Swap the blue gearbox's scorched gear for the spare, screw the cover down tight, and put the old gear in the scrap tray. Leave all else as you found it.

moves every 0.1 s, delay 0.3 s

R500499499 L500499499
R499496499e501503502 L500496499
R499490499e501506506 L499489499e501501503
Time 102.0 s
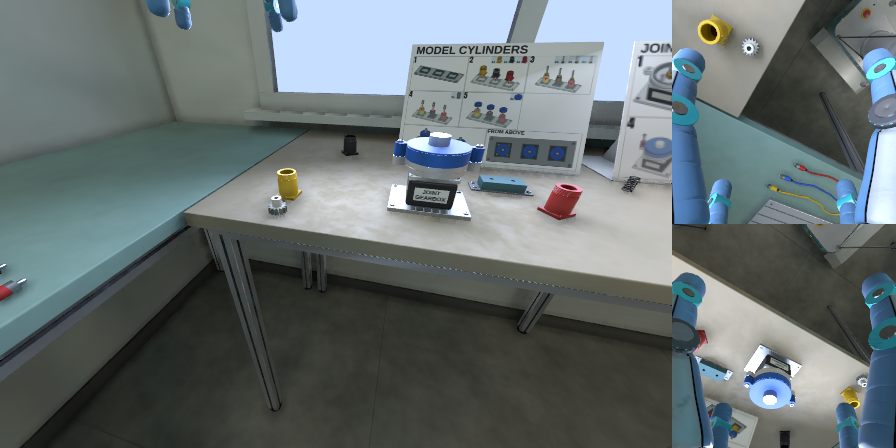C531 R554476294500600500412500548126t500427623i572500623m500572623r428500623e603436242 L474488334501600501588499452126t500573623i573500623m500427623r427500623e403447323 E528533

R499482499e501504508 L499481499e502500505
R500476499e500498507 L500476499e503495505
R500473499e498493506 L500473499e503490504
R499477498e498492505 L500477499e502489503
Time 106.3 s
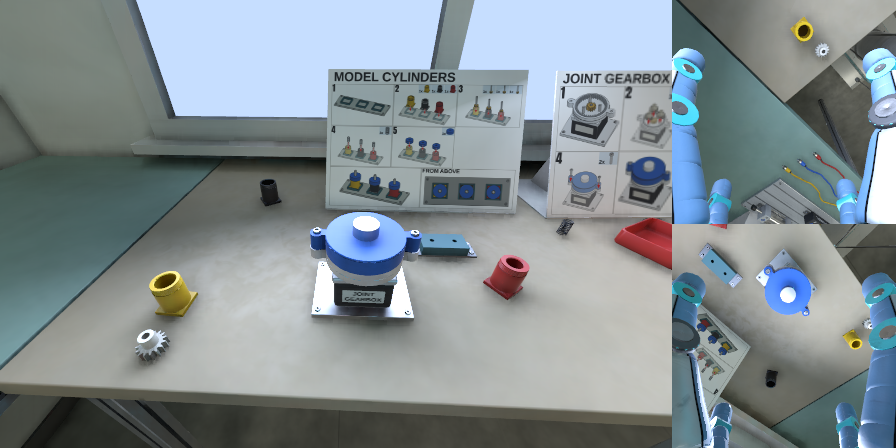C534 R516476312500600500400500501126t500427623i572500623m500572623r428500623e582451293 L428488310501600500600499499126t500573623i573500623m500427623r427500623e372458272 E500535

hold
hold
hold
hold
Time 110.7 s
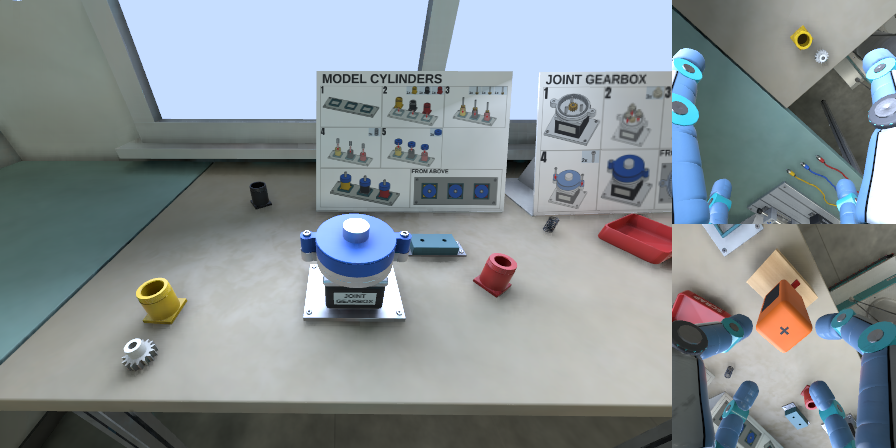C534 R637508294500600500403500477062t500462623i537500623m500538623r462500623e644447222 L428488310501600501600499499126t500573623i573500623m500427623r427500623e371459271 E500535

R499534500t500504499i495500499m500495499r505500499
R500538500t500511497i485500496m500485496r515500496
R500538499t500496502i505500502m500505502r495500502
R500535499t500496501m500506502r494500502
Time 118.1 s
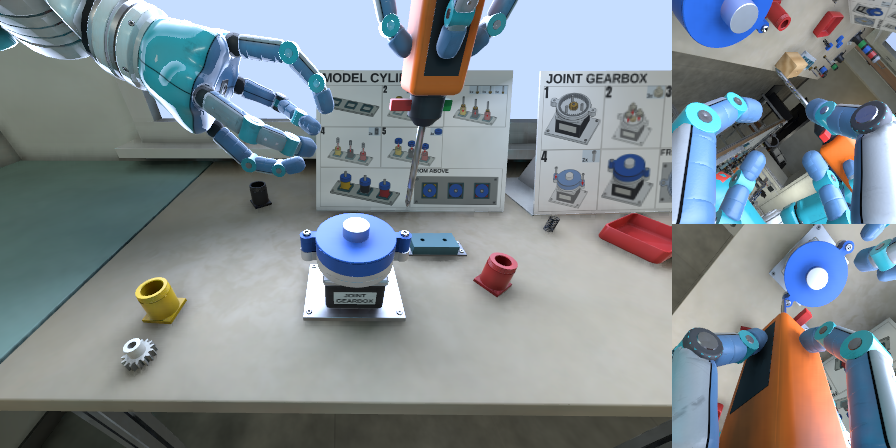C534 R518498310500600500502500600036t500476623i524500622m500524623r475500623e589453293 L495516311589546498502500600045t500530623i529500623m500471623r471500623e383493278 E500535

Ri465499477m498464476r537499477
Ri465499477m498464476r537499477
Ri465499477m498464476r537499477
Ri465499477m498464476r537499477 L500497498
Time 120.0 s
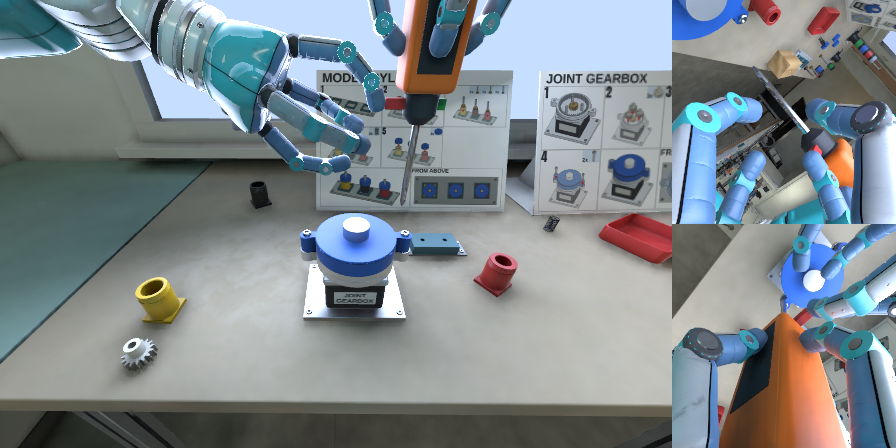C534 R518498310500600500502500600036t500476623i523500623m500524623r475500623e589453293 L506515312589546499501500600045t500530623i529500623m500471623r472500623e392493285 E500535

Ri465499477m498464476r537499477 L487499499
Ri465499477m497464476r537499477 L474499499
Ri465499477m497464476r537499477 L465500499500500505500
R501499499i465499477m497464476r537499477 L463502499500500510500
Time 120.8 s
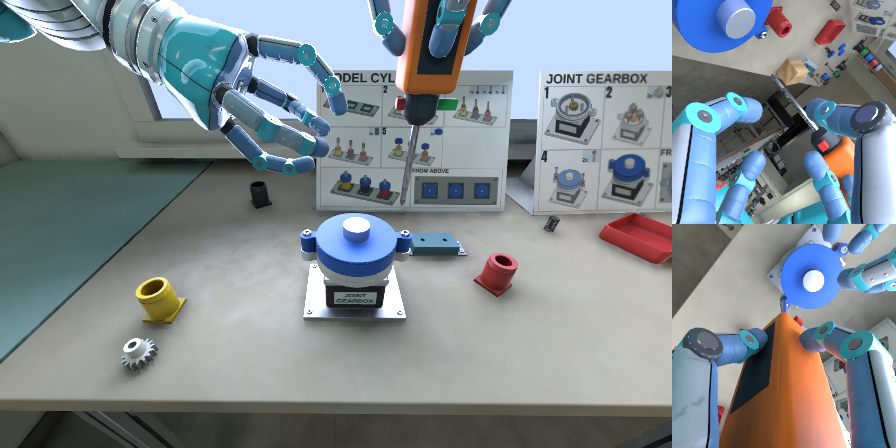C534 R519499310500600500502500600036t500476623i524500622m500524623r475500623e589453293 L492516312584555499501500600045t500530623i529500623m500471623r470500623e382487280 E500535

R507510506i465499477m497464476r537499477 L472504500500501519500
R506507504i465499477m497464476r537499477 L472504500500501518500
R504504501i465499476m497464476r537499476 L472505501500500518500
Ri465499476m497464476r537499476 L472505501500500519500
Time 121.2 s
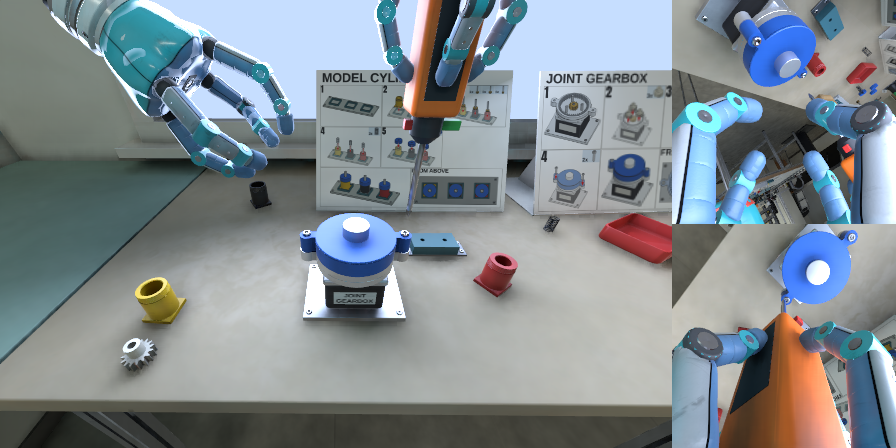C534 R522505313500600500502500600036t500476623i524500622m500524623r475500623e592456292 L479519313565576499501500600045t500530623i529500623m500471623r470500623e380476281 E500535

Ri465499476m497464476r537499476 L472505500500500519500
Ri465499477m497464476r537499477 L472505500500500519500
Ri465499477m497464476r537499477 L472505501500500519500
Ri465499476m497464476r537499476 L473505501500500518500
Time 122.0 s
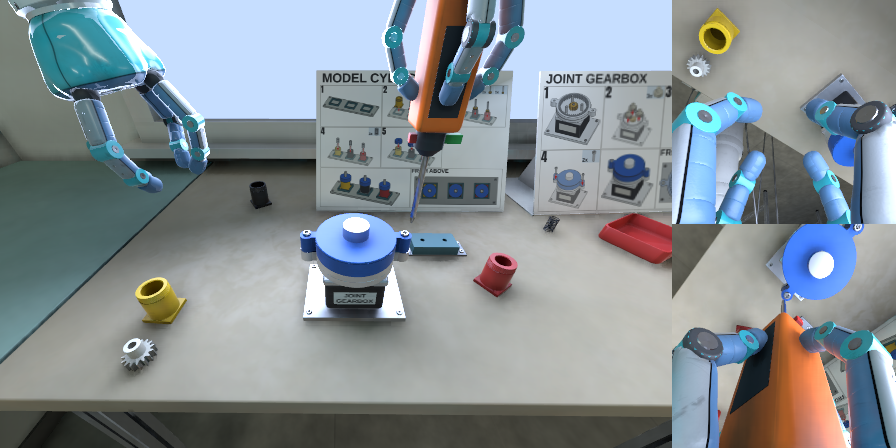C534 R523507314500600500502500600036t500476623i523500622m500524623r475500623e592457292 L454526315515599499501500600045t500530623i529500623m500471623r470500623e382465282 E500535

Ri465499477m497464476r537499476 L495500499500500504500
Ri465499477m497464476r537499476
Ri465499477m497464476r537499476
Ri465499477m497464476r537499476
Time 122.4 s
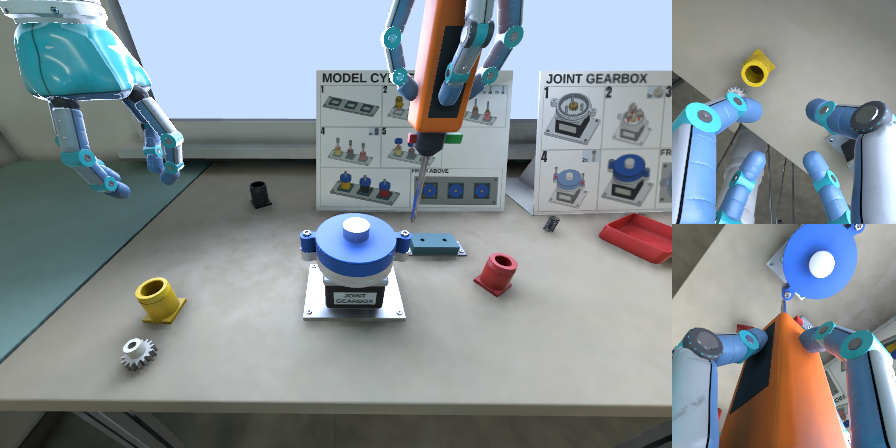C534 R523507314500600500502500600036t500476623i524500622m500524623r475500623e592457292 L447527316500600500500500600045t500530623i529500623m500471623r470500623e383464283 E500535

Ri465499477m497464476r537499476
Ri465499477m497464476r537499476 L500499499
R499499499i465499477m497464476r537499476
R498503500i465499477m497464476r537499476
R497506500i465499477m497464476r537499476
R497507500i465499477m497464476r537499476
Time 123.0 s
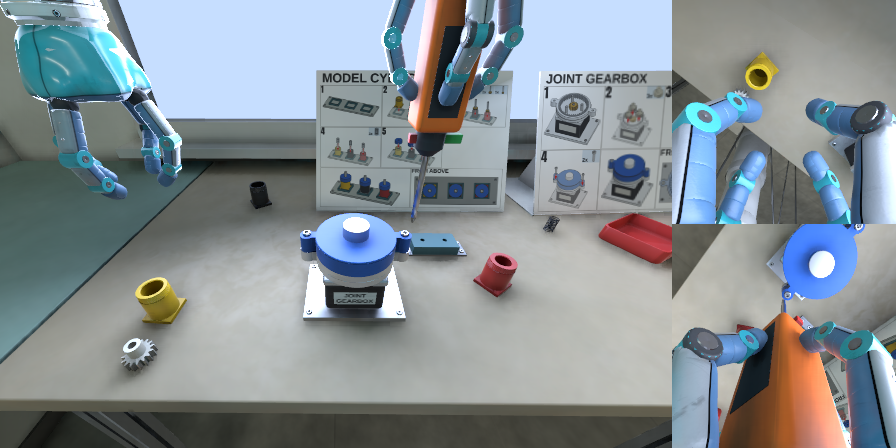C534 R523507314500600500502500600036t500476623i524500622m500524623r475500623e592457293 L447527316500600499500501600045t500530623i529500623m500471623r470500623e383464283 E500535

R498506500i465499477m497464476r537499476
R499504499i465499477m497464476r537499476
R500504499i465499477m497464476r537499476
R500504499i465499477m497464476r537499476
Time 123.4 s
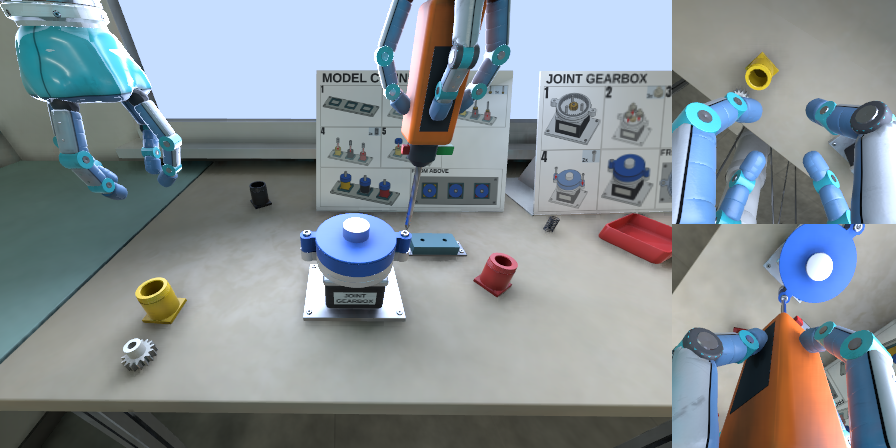C534 R522511315500600500502500600036t500476623i524500622m500524623r475500623e591459293 L447527316500600499500501600045t500530623i529500623m500471623r470500623e383464283 E500535

R500504499i465499477m497464476r537499476
R500506499i465499477m497464476r537499476
R501507499500500500500i465499477m497464476r537499476
Ri465499478m497464477r537499477
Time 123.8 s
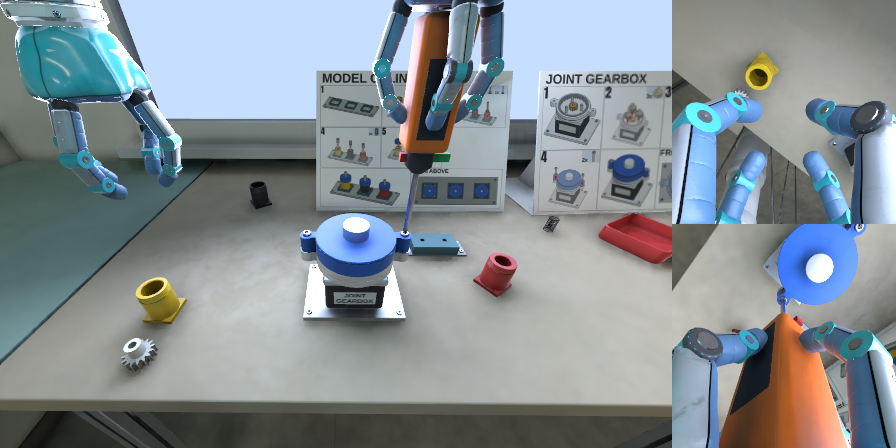C534 R522512315500600500502500600036t500476622i524500622m500524622r475500622e591460294 L447527316500600500500500600045t500530623i529500623m500471623r470500623e383464283 E500535

Ri465499478m497464477r536499478
R501507499i465499478m497464477r536499478
Ri465499478m497464477r536499478
R501507499i465499478m497464477r537499477
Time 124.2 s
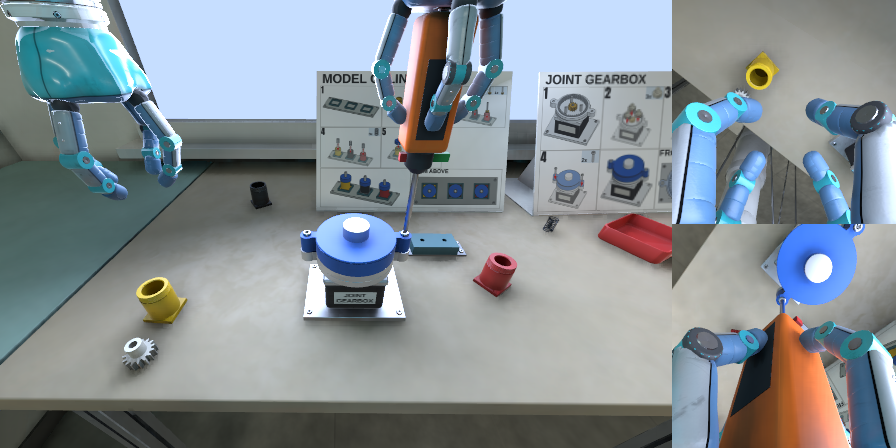C534 R522512315500600501502499600035t500476622i524500622m500524622r475500622e591460294 L447527316500600500500500600045t500530623i529500623m500471623r470500623e383464284 E500535

Ri465499478m497464477r537499477
R501507499i465499478m497464477r536499478
Ri464500476m500464476r537500477
R501507499
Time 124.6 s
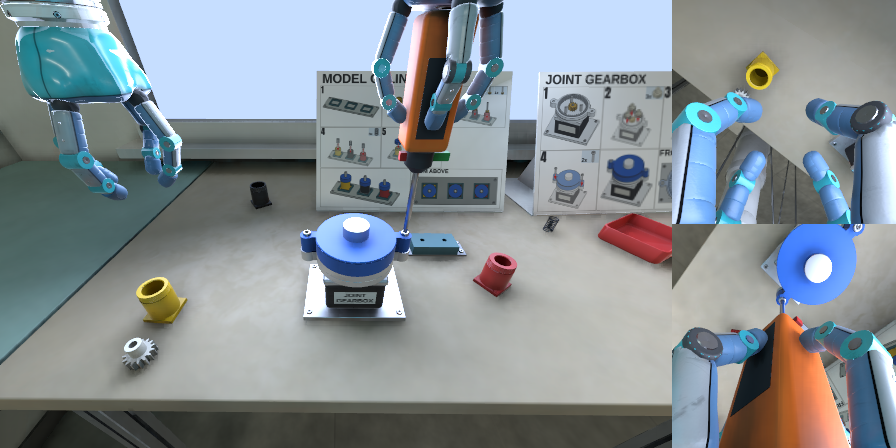C534 R522512315500600501502499600035t500476622i524500622m500524622r475500622e591460294 L447527316500600500500500600045t500530623i529500623m500471623r470500623e383464284 E500535

hold
R501507499
hold
R501507499
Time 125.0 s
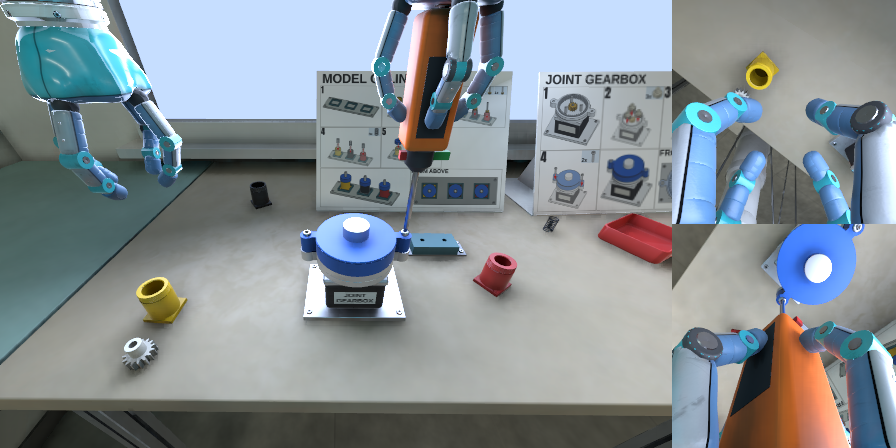C534 R522511315500600501502499600035t500476622i523500622m500524622r475500622e591460294 L447527316500600500500500600045t500530623i529500623m500471623r470500623e383464284 E500535

hold
R501507499
hold
hold
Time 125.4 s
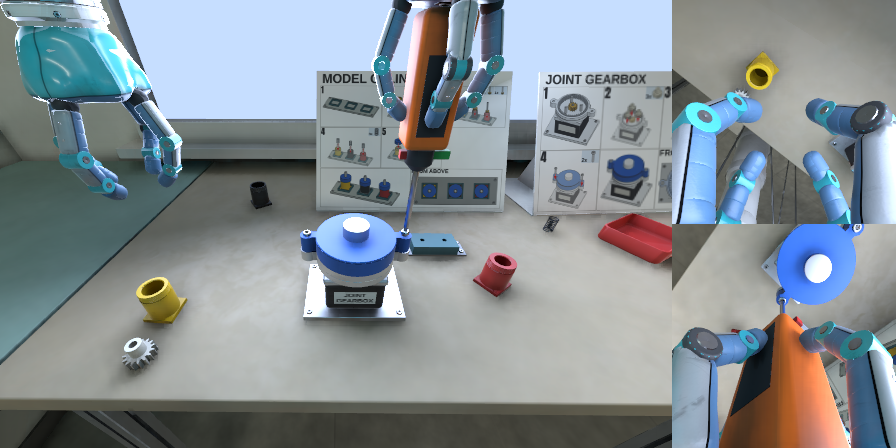C534 R522511315500600501502499600035t500476622i523500622m500524622r475500622e591459294 L447527316500600500500500600045t500530623i529500623m500471623r470500623e383464284 E500535

R501507500
hold
R501507499
hold
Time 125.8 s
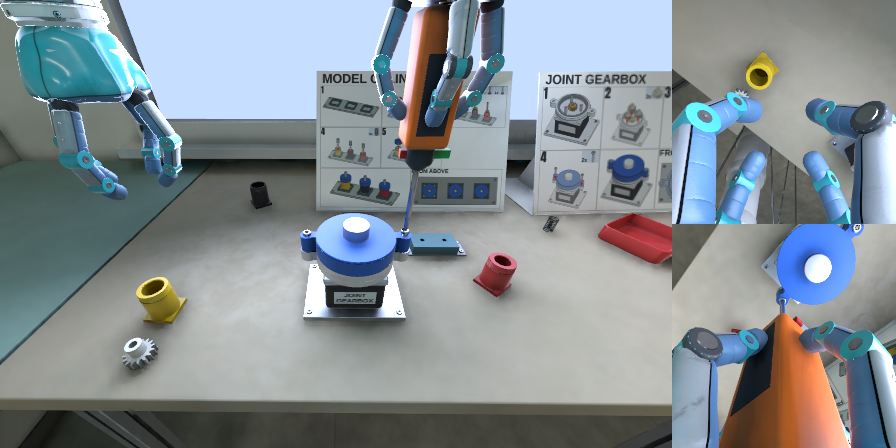C534 R522511315500600501502499600035t500476622i523500622m500524622r475500622e591459294 L447527316500600500500500600045t500530623i529500623m500471623r470500623e383464284 E500535

R502507499
hold
R501507499
R501506499
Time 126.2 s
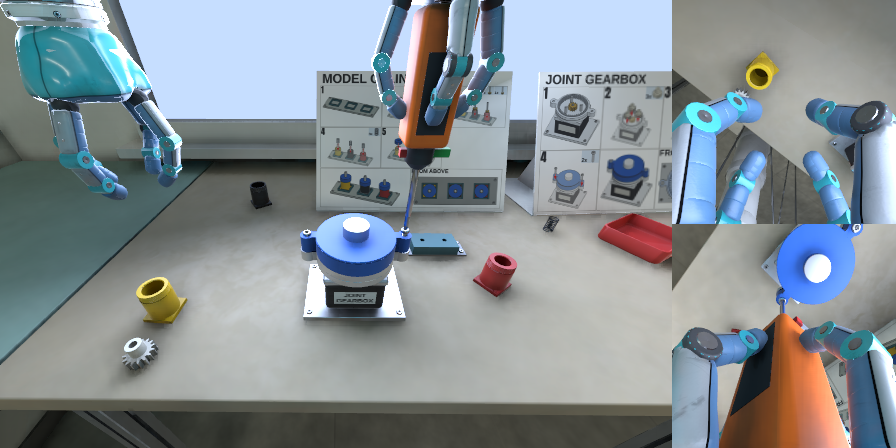C534 R522511315500600501502499600035t500476622i523500622m500524622r475500622e591459294 L447527316500600500500500600045t500530623i529500623m500471623r470500623e383464283 E500535

hold
hold
hold
R501497499
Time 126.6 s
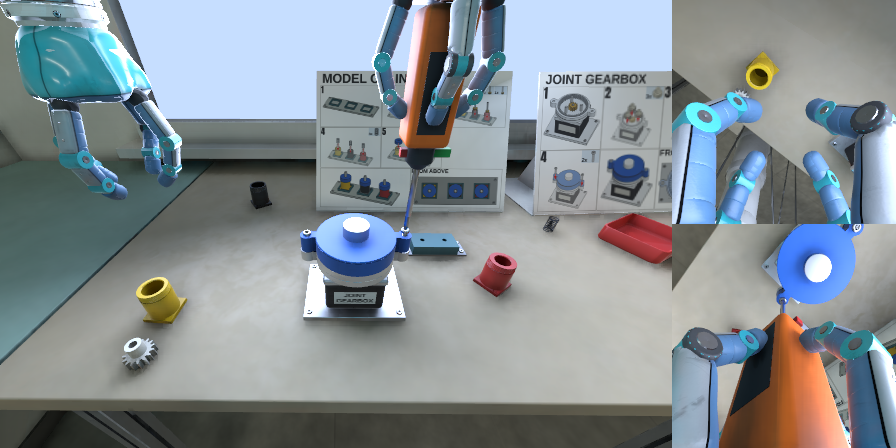C534 R522511315500600500502500600035t500476622i523500622m500524622r475500622e591459293 L447527316500600500500500600045t500530623i529500623m500471623r470500623e383464283 E500535

R500487499
R496478500
R490476499
R476483498
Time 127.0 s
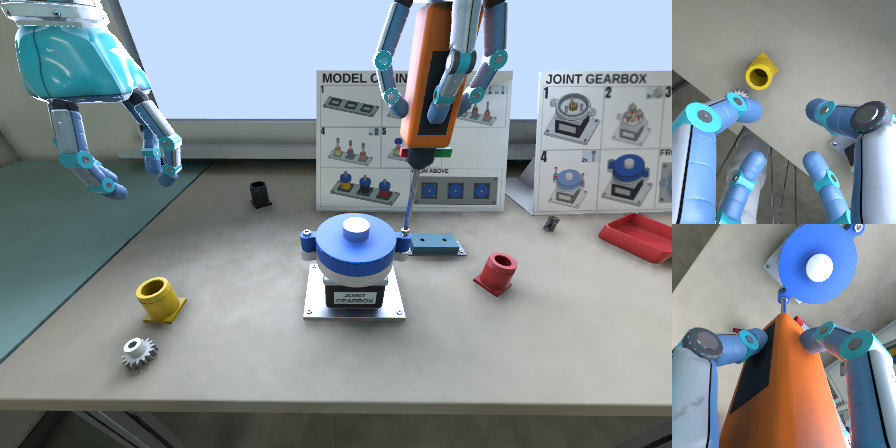C534 R522509315500600500502500600036t500476622i523500622m500524622r475500622e591458293 L447527316500600499500501600045t500530623i529500623m500471623r470500623e383464283 E500535

R463491499
R454495500
R451497500
R456499499
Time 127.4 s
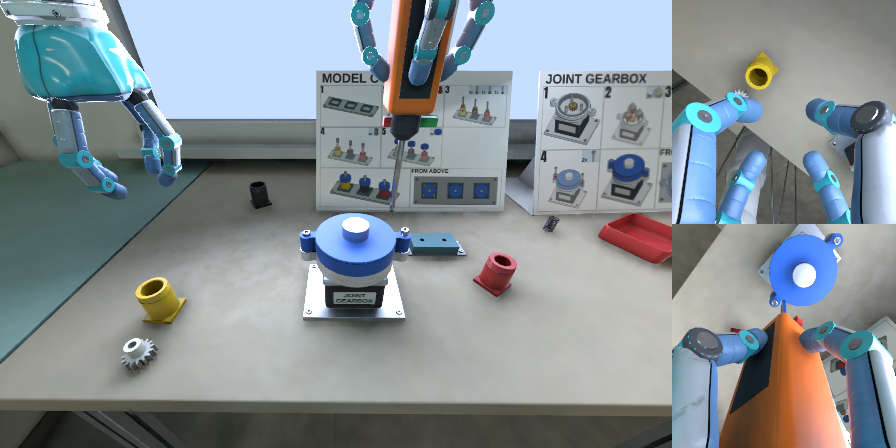C534 R512502315500600500502500600035t500476622i523500622m500524622r475500622e581455295 L447527316500600500500500600045t500530623i529500623m500471623r470500623e383464283 E500535

R465501498e467498498
R480507499
R493510499
R499507499
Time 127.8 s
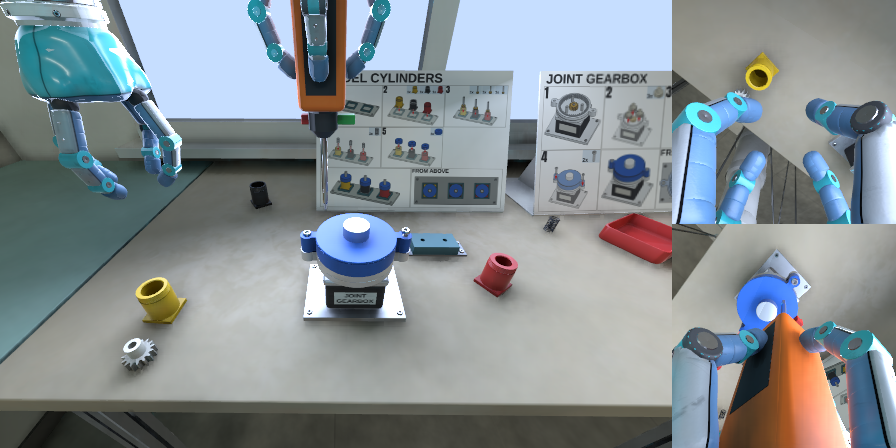C534 R493503315501600500502500600035t500476622i523500622m500524622r475500622e563454296 L447527316500600499500501600045t500530623i529500623m500471623r470500623e383464283 E500535

R500501499
hold
hold
R500501498
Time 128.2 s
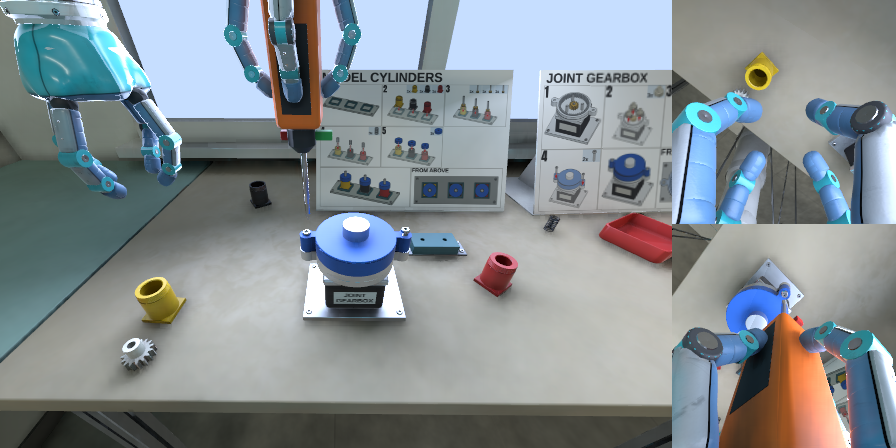C534 R491506315500600500502500600035t500476622i523500622m500524622r475500622e561456296 L447527316500600499500501600045t500530623i529500623m500471623r470500623e383464283 E500535

R500505498
R499507498
R498507498
R499506498
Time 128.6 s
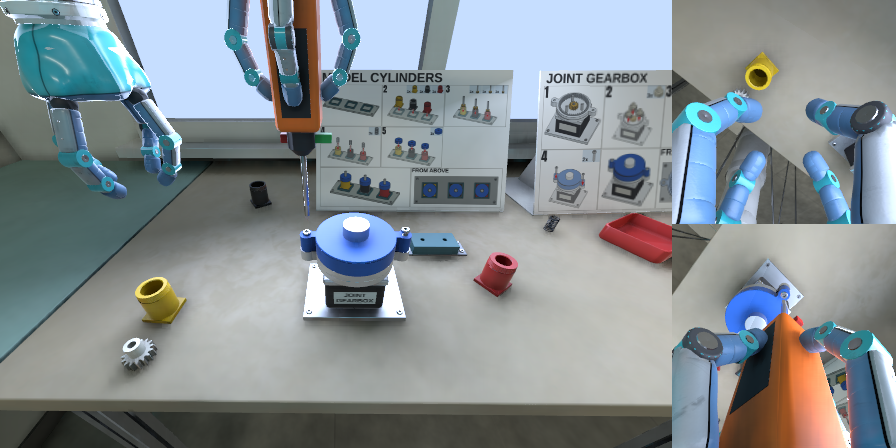C534 R491508315500600500502500600035t500476622i523500622m500524622r475500622e561457296 L447527316500600499500501600045t500530623i529500623m500471623r470500623e383464283 E500535

R500504498
R500503499
R500503499
R500506499
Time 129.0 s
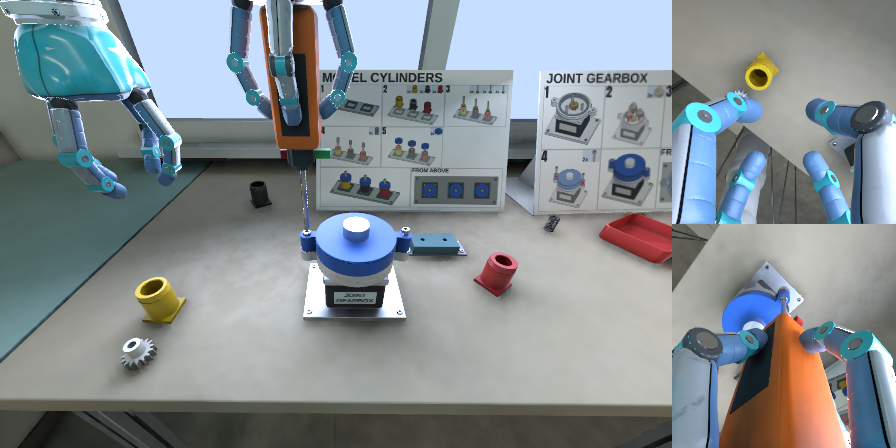C534 R491512315500600500502500600035t500476622i523500622m500524622r475500622e561459296 L447527316500600499500501600045t500530623i529500623m500471623r470500623e383464283 E500535

R500507499
R501508499
L500499500
hold
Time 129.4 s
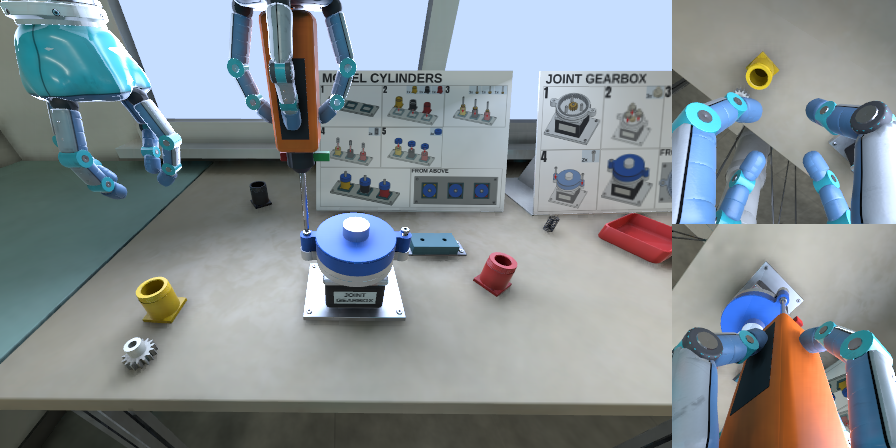C534 R490512315500600500502500600035t500476622i523500622m500524622r475500622e561459297 L447527316500600500500500600045t500530623i529500623m500471623r470500623e383464283 E500535

hold
R501507500
hold
hold
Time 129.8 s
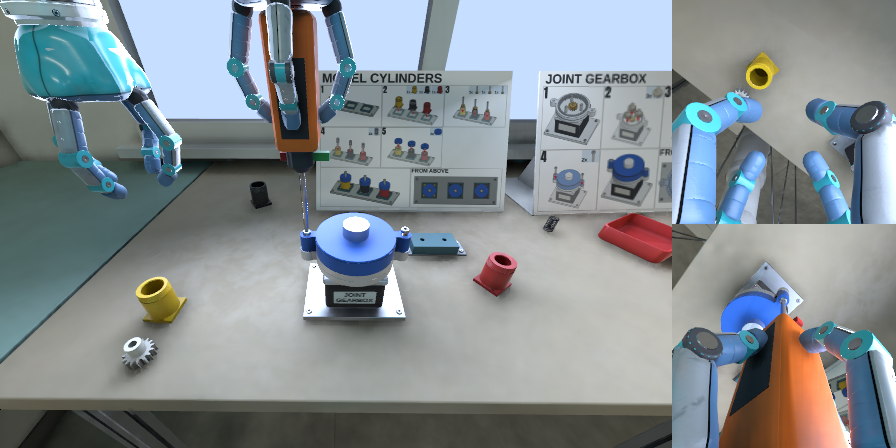C534 R490512315500600500502500600035t500476622i523500622m500524622r475500622e561459297 L447527316500600500500500600045t500530623i529500623m500471623r470500623e383464284 E500535

R501507499
hold
hold
hold
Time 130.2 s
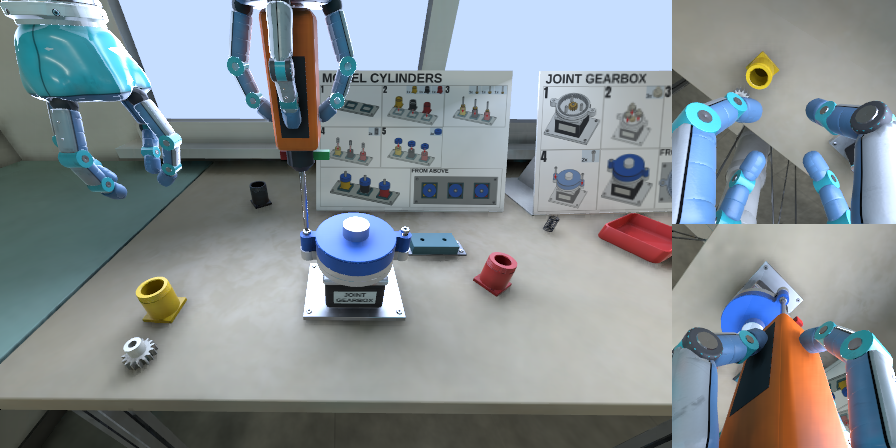C534 R490511315500600500502500600035t500476622i523500622m500524622r475500622e561459297 L447527316500600500500500600045t500530623i529500623m500471623r470500623e383464283 E500535

R501507499
hold
hold
R500507500
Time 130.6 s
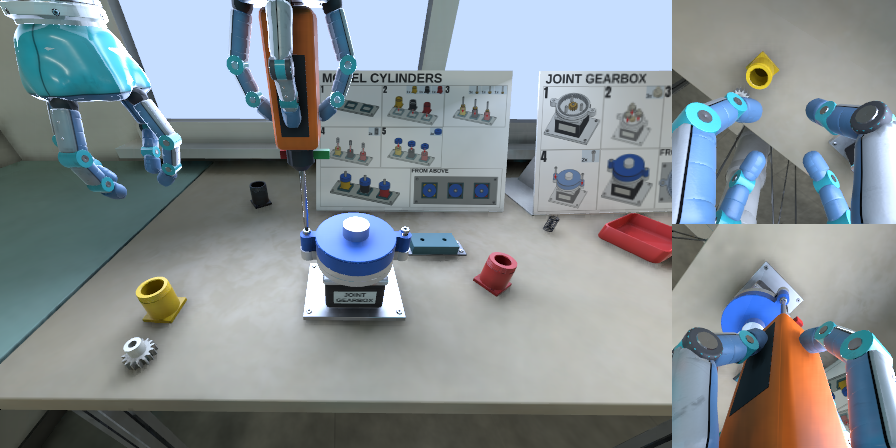C534 R491511315500600500502500600035t500476622i523500622m500524622r475500622e561459297 L447527316500600500500500600045t500530623i529500623m500471623r470500623e383464283 E500535

hold
R501507499
R501507499
hold
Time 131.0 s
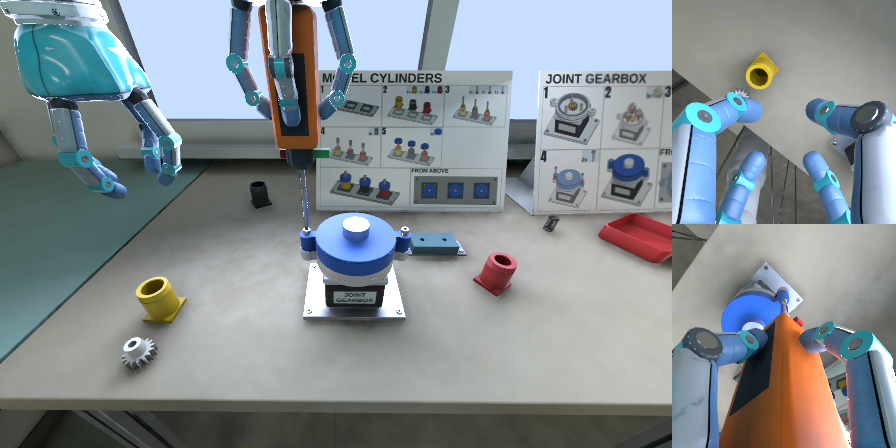C534 R490511315500600500502500600035t500476622i523500622m500524622r475500622e561459297 L447527316500600500500500600045t500530623i529500623m500471623r470500623e383464283 E500535

hold
hold
R501507499
hold
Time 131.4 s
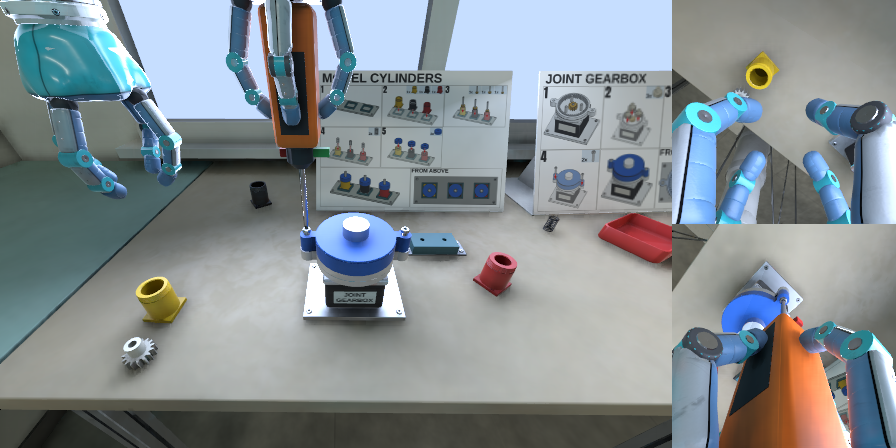C534 R490511315500600500502500600035t500476622i523500622m500524622r475500622e561459297 L447527316500600500500500600045t500530623i529500623m500471623r470500623e383464283 E500535

R501507500
hold
hold
hold
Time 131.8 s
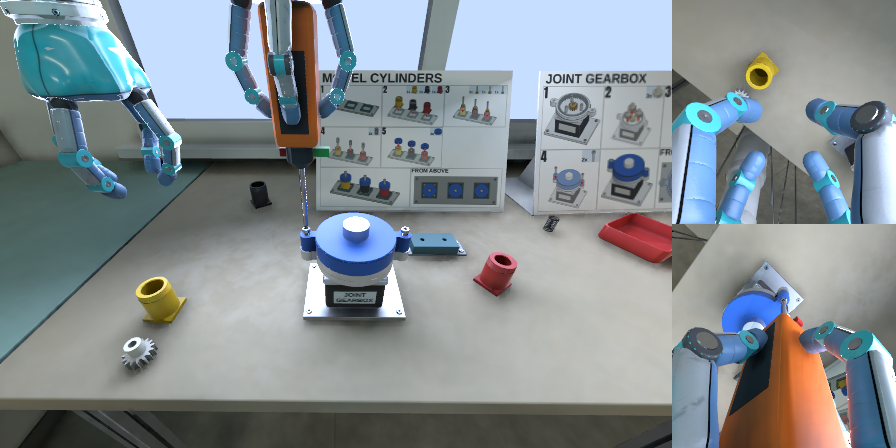C534 R490511315500600500502500600035t500476622i523500622m500524622r475500622e561459297 L447527316500600500500500600045t500530623i529500623m500471623r470500623e383464283 E500535

hold
R500495499 Lt500501500i501500500m500499500r499500500
R502484499
R507475498
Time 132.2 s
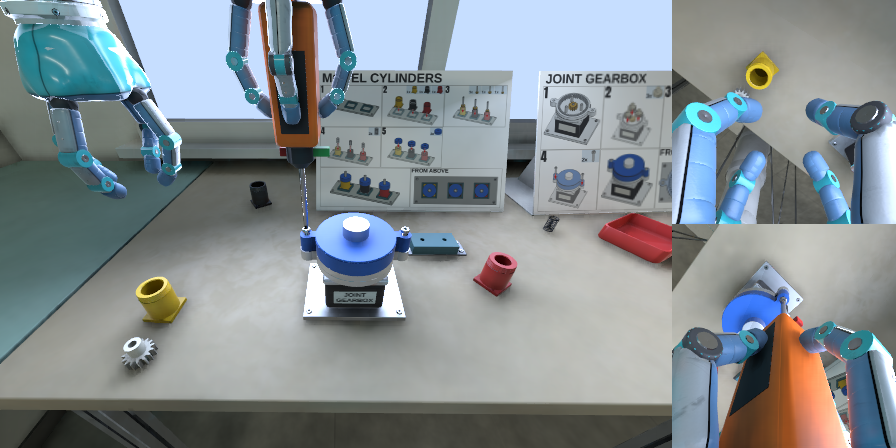C534 R491511315500600500502500600035t500476622i523500622m500524622r475500622e561459297 L447527316500600500500500600045t500530623i529500623m500471623r470500623e383464283 E500535

R516473495 Li501500500m500499500
R531481493e531490500
R544490491e545494499
R550495490e550496496
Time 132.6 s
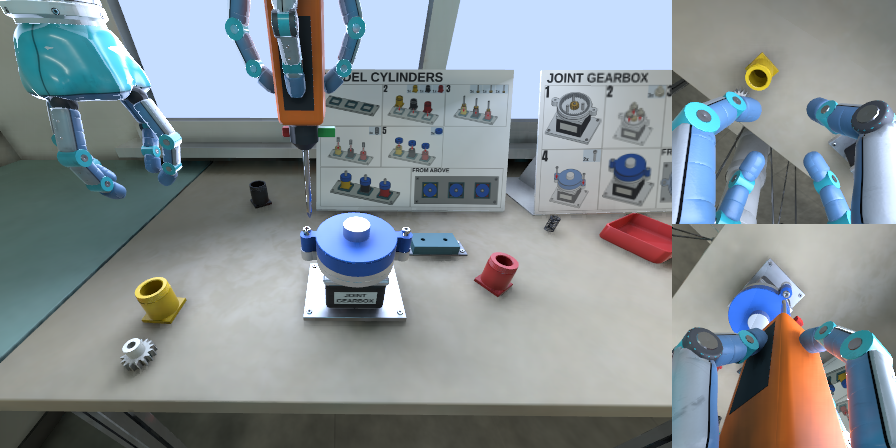C534 R494503314500600500502500600035t500476622i523500622m500524622r475500622e564455296 L447527316500600499500501600047t500530623i530500623m500470623r469500623e383464283 E500535

R550495490 L502499499
R549495489 L511500498
R549496489 L524502499
R550495490 L536503500501500500500
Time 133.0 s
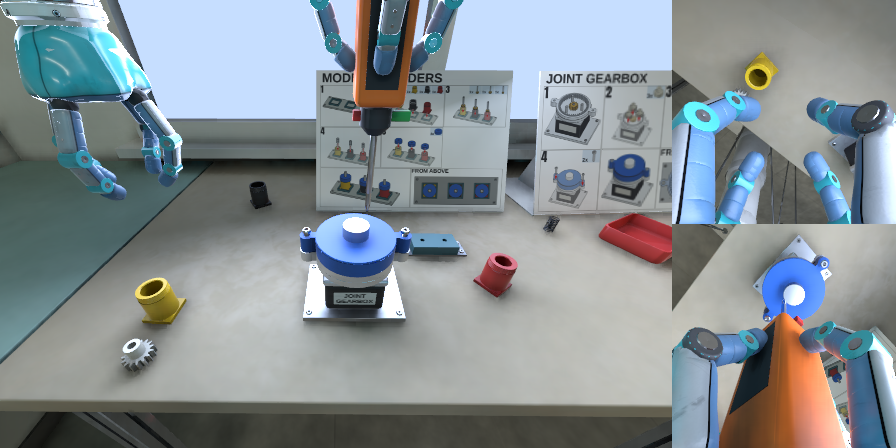C534 R514500311500600500502500600035t500476622i523500622m500524622r475500622e585453294 L447527316500600499500501600048t500530623i531500623m500469623r469500623e383464283 E500535

R551495490 L544503500
R550495489 L548504499
R548495489 L548504499
R544495491 L548504499
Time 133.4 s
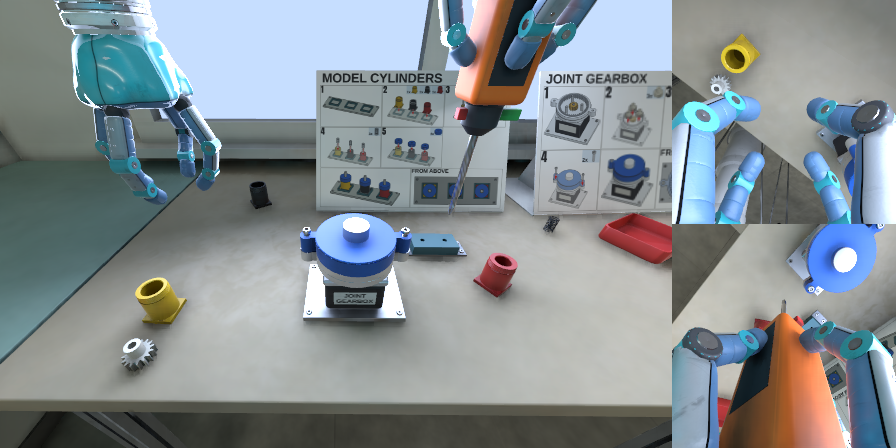C534 R536499306500600500502500600035t500476622i523500622m500524622r475500622e606453286 L462529316500600500501500600048t500530623i531500623m500469623r469500623e394466290 E500535

R537496492 L548505499
R527497494 L547505500
R518497495 L546504500
R509497497 L541503499
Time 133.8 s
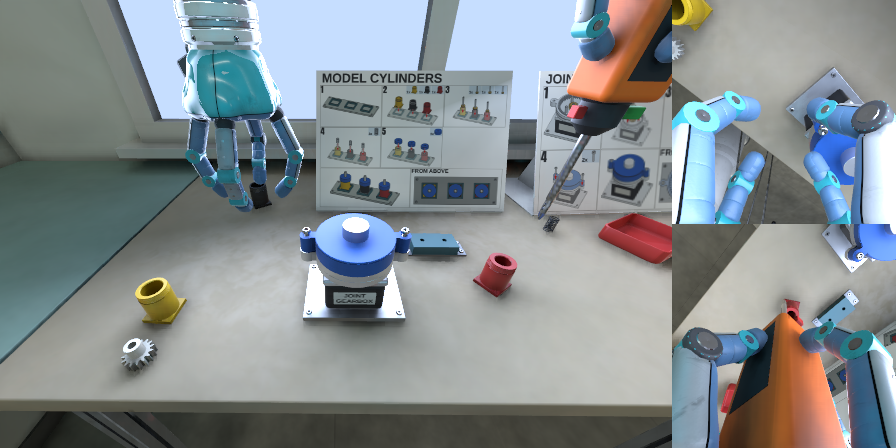C534 R556498302500600500502500600035t500476622i523500622m500524622r475500622e622453274 L483532315500600499500501600048t500530623i531500623m500469623r469500623e413470297 E500535

L535502499
L526502500
L517501499
L508499499501501500500
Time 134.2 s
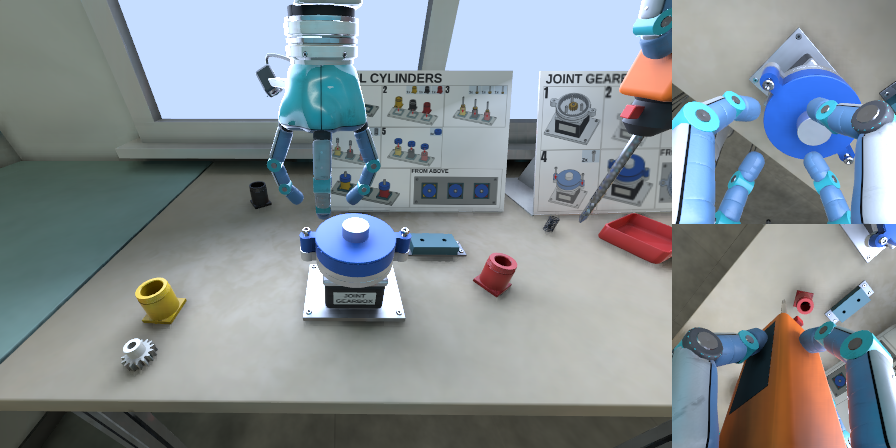C534 R561498301500600500502500600035t500476622i523500622m500524622r475500622e626453270 L502533315500600499500501600048t500530623i531500623m500469623r469500623e431472299 E500535

hold
L500499499
R500498499
L500500499t500499500i499500500m500501500r501500500
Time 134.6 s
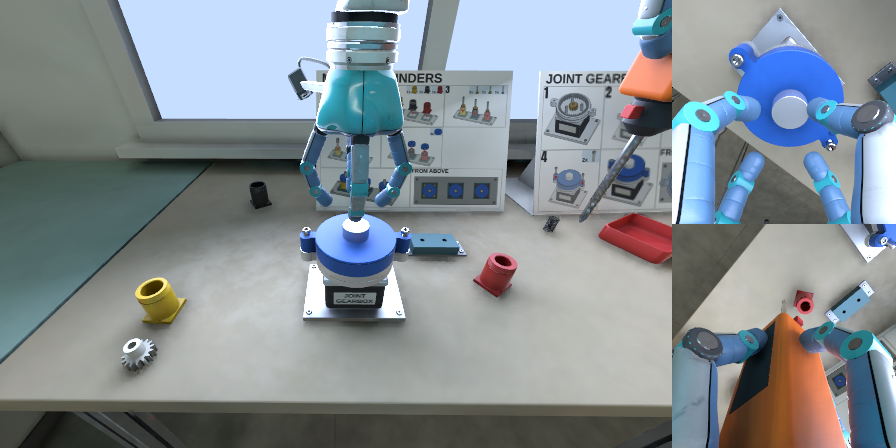C534 R561498301500600500502500600035t500476622i523500622m500524622r475500622e626453270 L506534315500600500501500600048t500530623i531500623m500469623r469500623e436472299 E500535

L502508499t500495498i493500498m500507498r507500498
L504516500t500498500i497500500m500503500r503500500
L503517501t500494499i492500498m500508498r508500498
L501515501t500501501i501500501m500499501r499500501
L500513499
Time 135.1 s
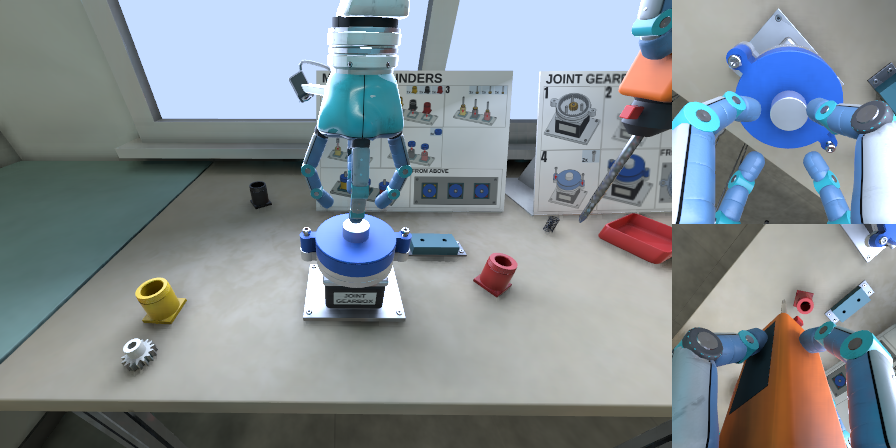C534 R561498301500600500502500600035t500476622i523500622m500524622r475500622e626453270 L507537315500600500501500600042t500528623i528500623m500472623r472500623e438474298 E500535

L500510499
L500505499
Lr499500500
hold
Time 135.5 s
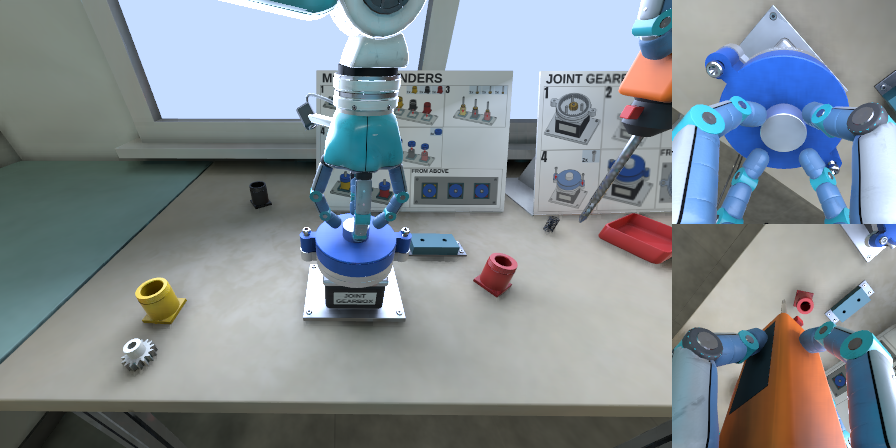C534 R561498301500600500502500600035t500476622i523500622m500524622r475500622e626453270 L508544316500600500501500600041t500528623i527500623m500473623r473500623e439478298 E500535

hold
Lt500495500i495500500m500505500r505500500
hold
Lt500495500i494500500m500505500r505500500
Lt500495500i494500500m500506500r506500500
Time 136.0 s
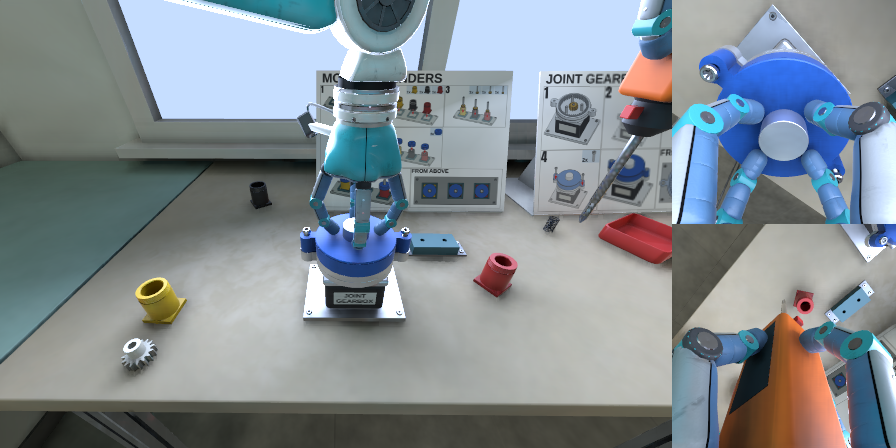C534 R561498301500600500502500600035t500476622i523500622m500524622r475500622e626453270 L508545316500600500501500600041t500527623i527500623m500473623r472500623e439478298 E500535

Lt500495500i494500500m500505500r506500500
Lt500499500i499500500m500503500r506500500
Lt500494497i490500496m500509496r509500496
Lt500483491i475500486m500524487r523500487
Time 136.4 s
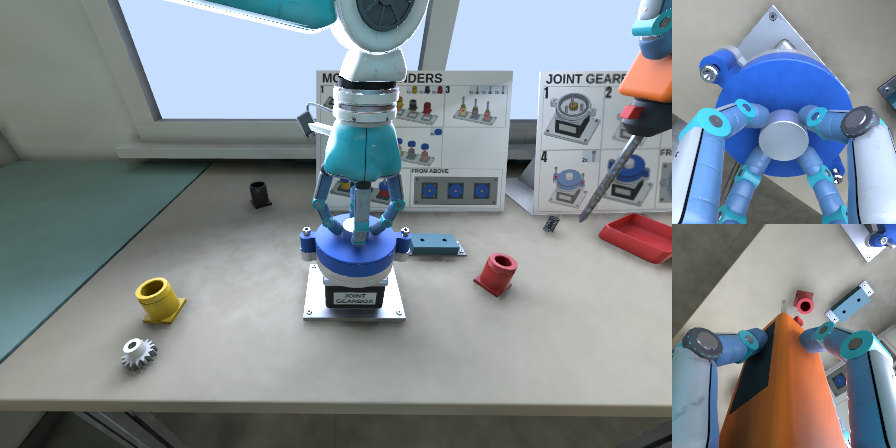C534 R561498301500600500502500600035t500476622i523500622m500524622r475500622e626453270 L508545316500600500501500600031t500522624i522500624m500478624r478500624e439478298 E500535

Lt500479488i469500481m500529482r528500482
Lt500480489m500528483
Li471500483m500527484r526500484
hold
Lt500481490
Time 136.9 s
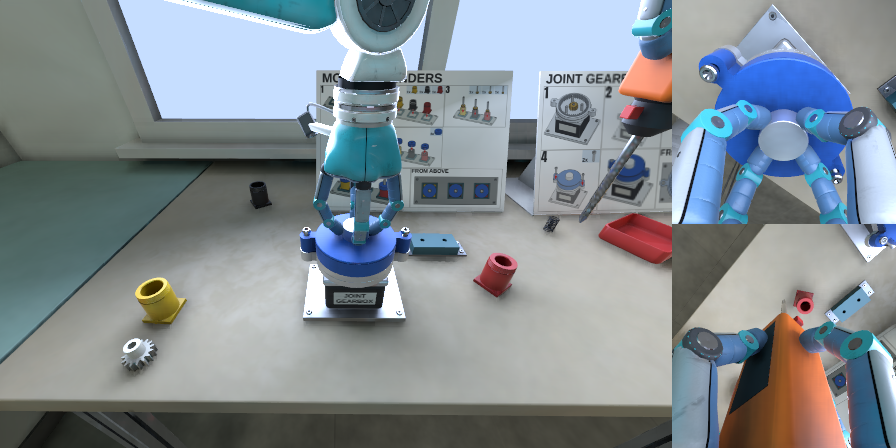C534 R561498301500600500502500600035t500476622i523500622m500524622r475500622e626453270 L508545316500600500501500600027t500520623i521500623m500480623r481500623e439478298 E500535

hold
L500496499
L500492499
L500490499
L500492499
L500494499t500478488i468500479m501530481r529500481
L500495499t500476486i465500476m501533478r532500478
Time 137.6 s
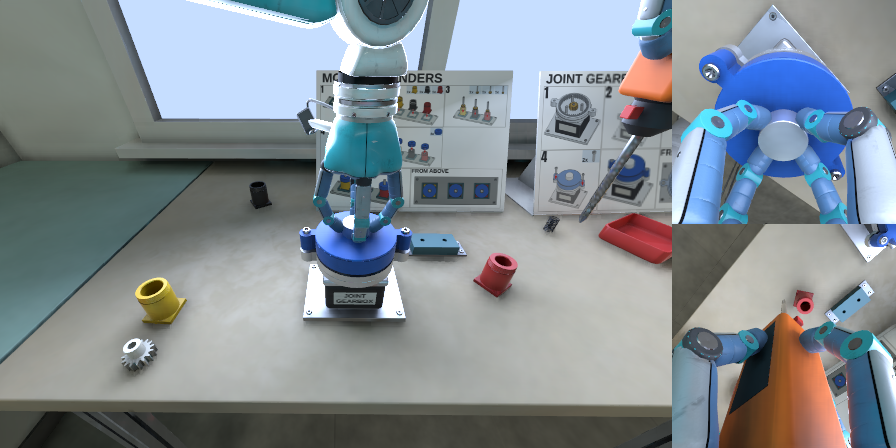C534 R561498301500600500502500600035t500476622i523500622m500524622r475500622e626453270 L508543316500600500501500600027t500521623i521500623m500480623r481500623e439477298 E500535

Lt500474483i462500472m501536474r535500474
L500497499t500474484m501535475
L500492499m501535475r534500475
L500484499m501535475
